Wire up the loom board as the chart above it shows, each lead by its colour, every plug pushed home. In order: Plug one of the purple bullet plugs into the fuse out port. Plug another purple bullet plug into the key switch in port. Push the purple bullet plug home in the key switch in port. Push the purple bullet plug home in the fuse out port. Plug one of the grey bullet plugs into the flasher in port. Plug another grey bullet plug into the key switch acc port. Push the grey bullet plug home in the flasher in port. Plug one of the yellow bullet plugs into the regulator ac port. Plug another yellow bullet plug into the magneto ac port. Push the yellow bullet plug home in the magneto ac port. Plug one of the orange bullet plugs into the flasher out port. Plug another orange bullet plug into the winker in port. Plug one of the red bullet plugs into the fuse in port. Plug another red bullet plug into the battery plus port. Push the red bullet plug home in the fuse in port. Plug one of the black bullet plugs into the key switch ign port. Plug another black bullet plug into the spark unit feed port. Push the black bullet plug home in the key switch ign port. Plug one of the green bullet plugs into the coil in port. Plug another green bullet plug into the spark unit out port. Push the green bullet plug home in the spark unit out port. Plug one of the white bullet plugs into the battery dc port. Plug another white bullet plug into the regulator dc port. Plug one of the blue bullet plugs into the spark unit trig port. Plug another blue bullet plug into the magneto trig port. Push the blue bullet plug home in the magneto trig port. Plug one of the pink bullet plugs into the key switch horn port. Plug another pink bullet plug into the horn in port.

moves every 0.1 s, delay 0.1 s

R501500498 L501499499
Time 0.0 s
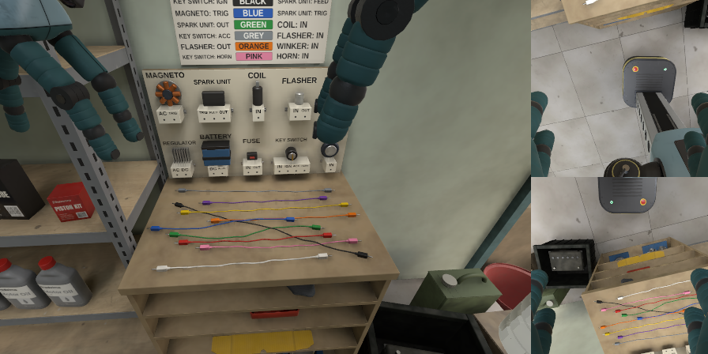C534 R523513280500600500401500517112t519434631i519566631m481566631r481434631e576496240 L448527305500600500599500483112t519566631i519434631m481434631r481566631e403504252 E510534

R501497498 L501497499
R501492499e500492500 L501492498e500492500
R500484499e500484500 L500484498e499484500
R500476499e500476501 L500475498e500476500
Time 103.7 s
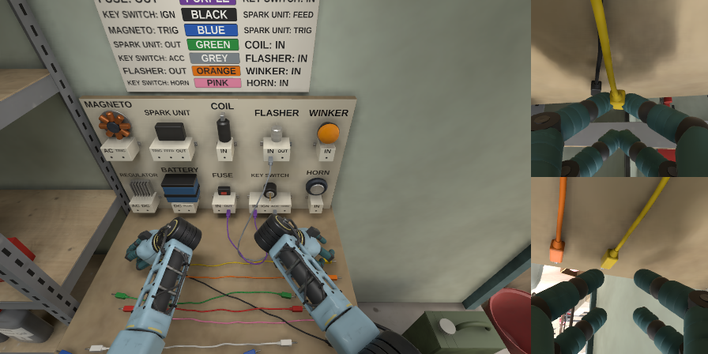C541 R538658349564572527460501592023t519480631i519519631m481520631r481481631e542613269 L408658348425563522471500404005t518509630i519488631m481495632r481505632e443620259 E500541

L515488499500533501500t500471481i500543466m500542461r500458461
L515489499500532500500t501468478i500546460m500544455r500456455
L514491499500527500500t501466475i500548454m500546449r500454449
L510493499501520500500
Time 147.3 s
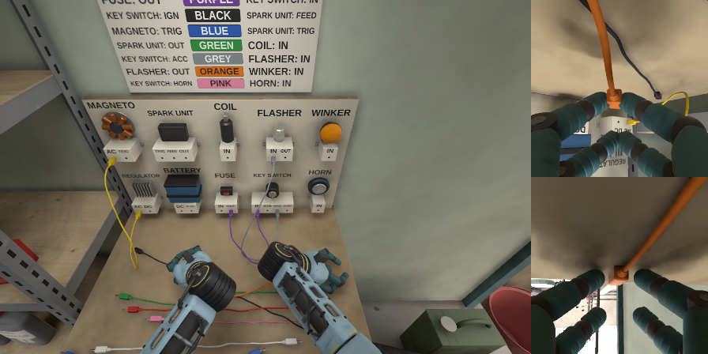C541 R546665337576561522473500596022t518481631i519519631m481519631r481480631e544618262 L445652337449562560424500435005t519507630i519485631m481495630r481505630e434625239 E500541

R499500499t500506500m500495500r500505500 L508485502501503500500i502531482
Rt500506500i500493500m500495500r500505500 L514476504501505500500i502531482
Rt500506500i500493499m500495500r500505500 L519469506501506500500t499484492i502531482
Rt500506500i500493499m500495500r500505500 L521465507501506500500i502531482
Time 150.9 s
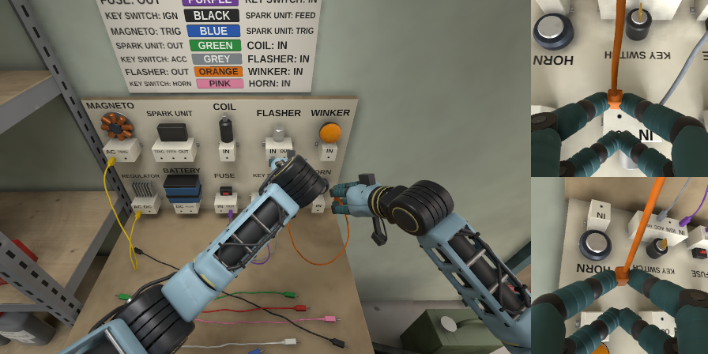C541 R543610356472562574406500465006t518492631i519513632m481505629r481495630e598606258 L511602372499556583400500499005t518507631i519486631m481495629r481505630e457602280 E500541

R497499499 L498499499i502531482r500477485
L498499499t500482491i502530483
R497499499 Li502530483
Li502530483
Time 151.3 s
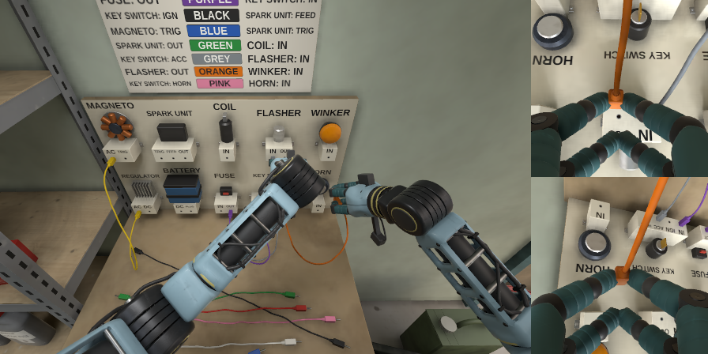C541 R542610356472562574406500465006t519491631i519513632m481505629r481495630e598606258 L510602372499556583400500499006t518508631i519486631m481495630r481505630e457602280 E500541

Li502530483
Li502530483
Li502530483
L498498502504501500500i502530483
L496496508511502500500i502530483
L496496512513502501500i502530483
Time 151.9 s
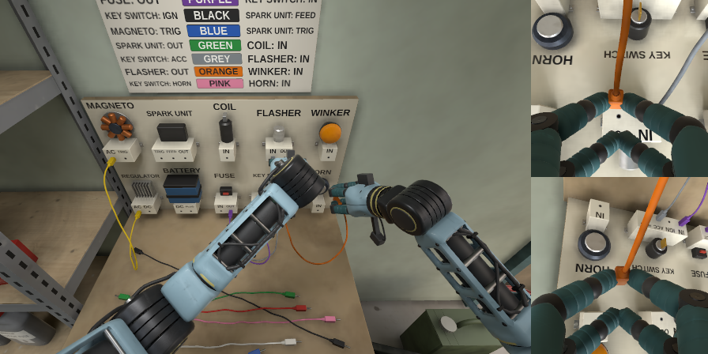C541 R542610357472562574406500465006t519491631i519513632m481505629r481495630e597606258 L510602372499555584400500499006t518508631i519486631m481495630r481505630e457602280 E500541

L497497513i502530483
L498498511i502530483
L499499509i502530483
L499499507501500499500i502530483
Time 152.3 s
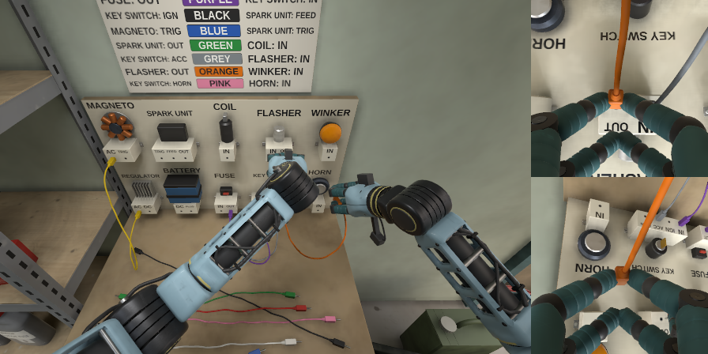C541 R542610357472562574406500465006t519491631i519513632m481505629r481495630e598606258 L510601377500545589400499501006t518508631i519486631m481495630r481505630e455602281 E500541

L499499506i502530483
L498498506503500499500i502530483
L498497506506500500500i501530483
L498497504507500500500i501530483
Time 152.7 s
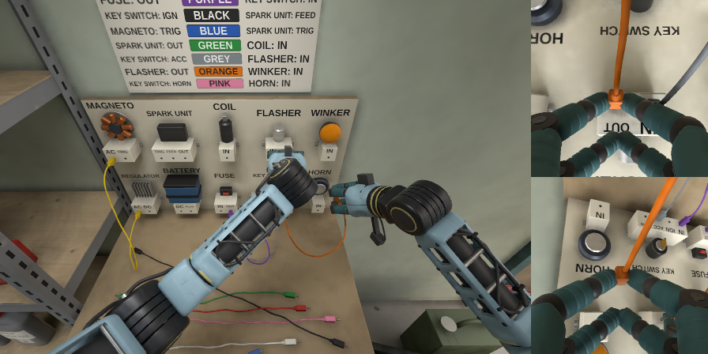C541 R542610357472562574406500465006t519491631i519513632m481505629r481495630e597606258 L510601380500544590400500501006t518508631i519486631m481495630r481505630e455601282 E500541

L499498503t500479488i500531482m500525483r500474483
Lt500475485i500536478m500530479r500470478
Lt500472482i500540472m500534473r500466472
Lt500470479i500544466m500537468r500462467
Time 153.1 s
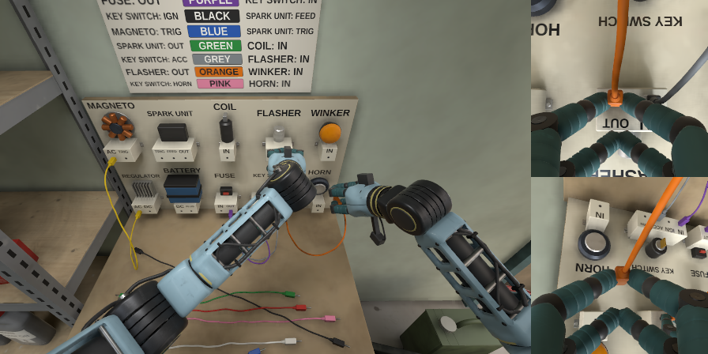C541 R542610357472562574406500465006t519491631i519513632m481505629r481495630e597606259 L510600381500539592400500501005t518507631i519486631m481495629r481505630e455602282 E500541

Lt500468475i500547460m500540462r500460461
Lt500465472i500549454m500542456r500458455
R499500499 L498499502503500500500t500466473
L498499504507499500500
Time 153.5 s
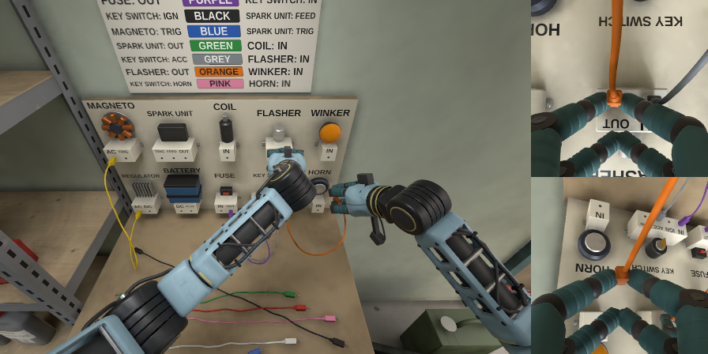C541 R542610357472562574406500465006t519491631i519513632m481505629r481495630e597606259 L510601381500539592400500501004t518506630i519486631m481495629r481504629e455602282 E500541

Rt499517492i501469482 L497498505511499500500
Ri501469482 L497499507511499499500
Ri501469482 L497500509509499500500
Ri501469482 L497501512
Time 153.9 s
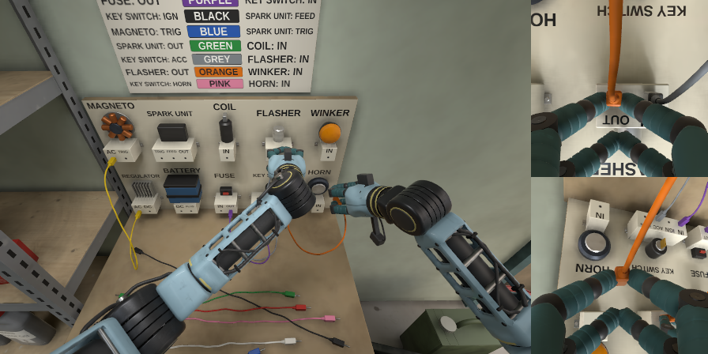C541 R542610357472561574406500465006t518491631i519513632m481505629r481495630e597606259 L509600382500531595400500500004t519506630i519486631m481495629r481504629e453603282 E500541

Ri501469482 L497502513503499500500
Ri501470482 L497502513
Ri501470482 L496503514
L496503514
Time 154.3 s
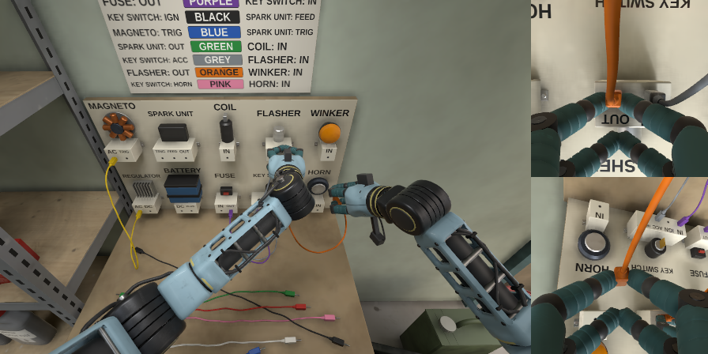C541 R542610357472561574406500465006t518491631i519513631m481505629r481495630e597606260 L509600385499527596400500499004t519505629i519485631m481495629r481504629e454602283 E500541

hold
hold
L496504516
L496505518
hold
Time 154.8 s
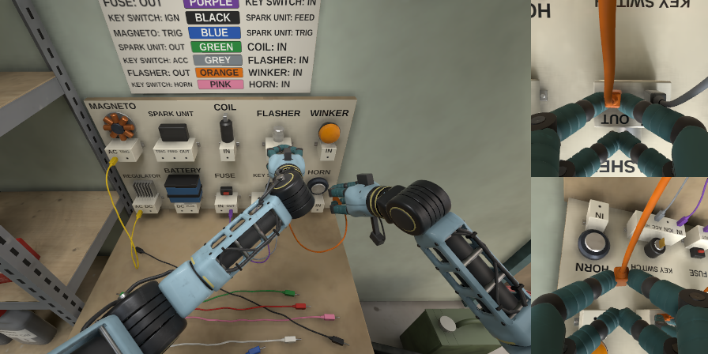C541 R542610358472561574406500465006t518491631i519513631m481505629r481495630e597606261 L509600386499527596400500499004t519505629i519485631m481495629r481504629e454602284 E500541

L496505518
hold
hold
hold
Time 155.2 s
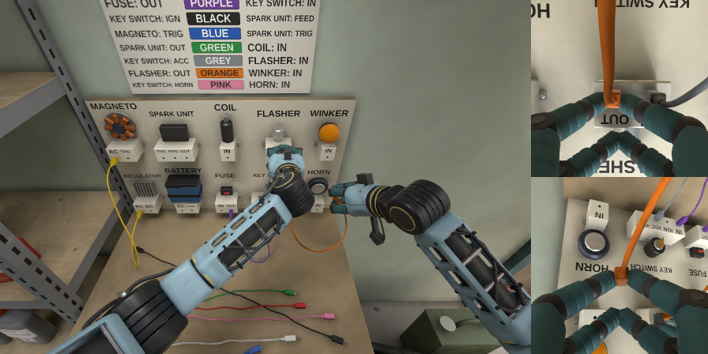C541 R542610358472561574406500465006t518491631i519513631m481505629r481495630e597606262 L509600387499528596400500499004t519505629i519484631m481495629r481504629e455601286 E500541

L496504513t500468476i500550455m500542457r500458457
L496503509501500500500t500477485i500543469m500533472r500467471
L497502505t500497497i500519491m500509493r500491493
L497501502t500513502i500499499m500488501r500512501
R498499504501503500500 L496500500t500515503i500496500m500485502r500515502
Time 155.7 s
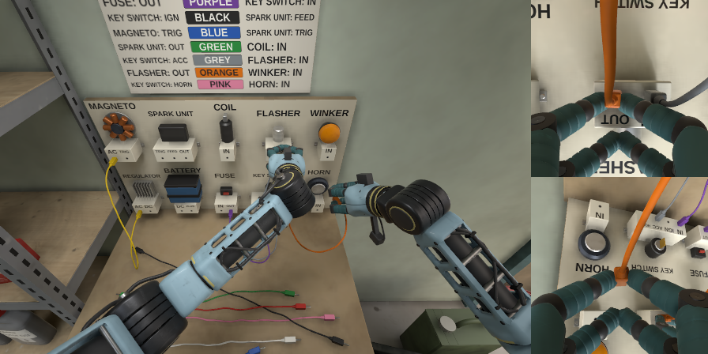C541 R542610358472561574406500465006t518491631i519513631m481505629r481495630e597606260 L509600385499528596400500499005t519506629i519485631m481495629r481505629e454602283 E500541

R497496504501506500500 L495498497500500500500t500516503i500494500r500513502
R495492505502510500500 L494490486494500500500t500516503
R494490505503513500500 L492482473487500500500t500515503i500498500
R493489506503514500500 L482477457479500499500t500514503m500499500
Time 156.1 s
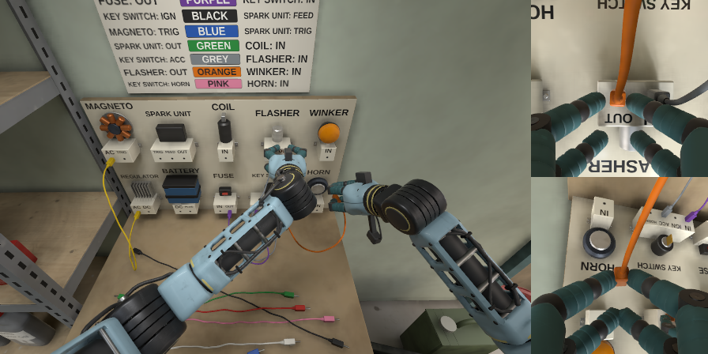C541 R541609358476561576404500470006t518491631i519513631m481505629r481495630e594607260 L509599382498530595400500498018t519515629i519480631m481482631r481518631e453603281 E500541

R494488507503515500500 L470479448474501499500t499509502
R496489510503515500500 L451492455479501500500t500497500
R497489515503515501500 L433507469487501501500t500493499
R496491522503511500500 L421519481493500501500t500493499
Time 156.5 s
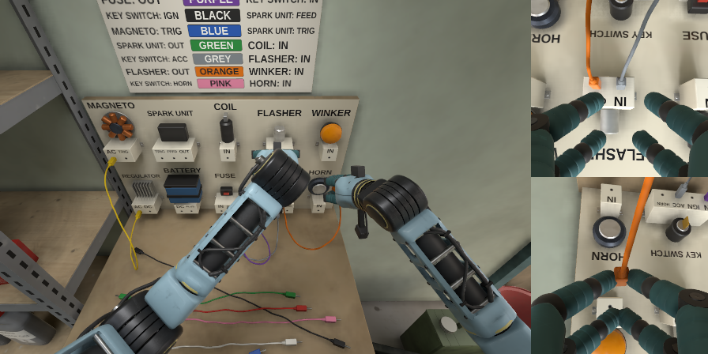C541 R541605361490558581401500488006t518491631i519513631m481505629r481495630e589609264 L501593366500553585400501499031t518527632i519480631m481481631r481519631e451605279 E500541

R496492526502507500500t501518491 L415523486t500496499
R497494524t501521488i500465477m500473481r500528480 L414524487497499500500
R499495517501502500500t501525486i500461472m500469476r500533475 L415523487497499500500
R500497509t500528482i500458466m500465470r500536469 L415523486497499501500
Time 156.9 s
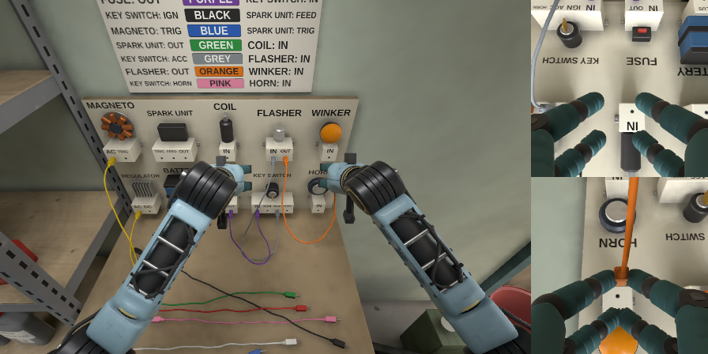C541 R540603369499556583400500498005t518491631i519513631m481505629r481495630e583608270 L473600361500558581400501500024t519520631i519480631m481481631r481519631e433614269 E500541

Rt500523487i500463474m500470478r500531477 L418522486e451506461
R500499500500500500500t500517492i500470482m500478486r500524485 L431518488498500501500
Rr500523485 L449513492
L471507495
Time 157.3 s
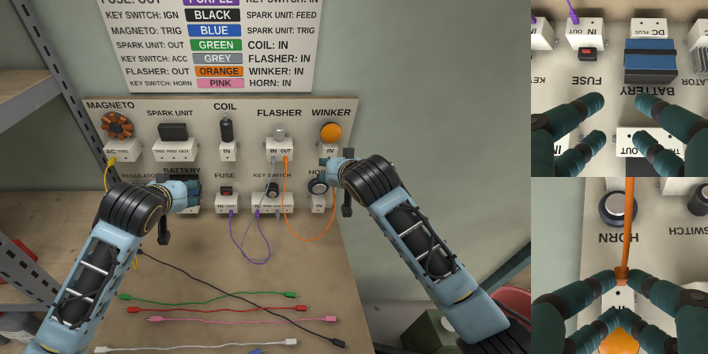C541 R540602372499556583400500499005t518491631i519513631m481505629r481495630e582607273 L445608356500561580400501499024t519520631i519480631m481481631r481519631e415616256 E500541

hold
hold
hold
hold
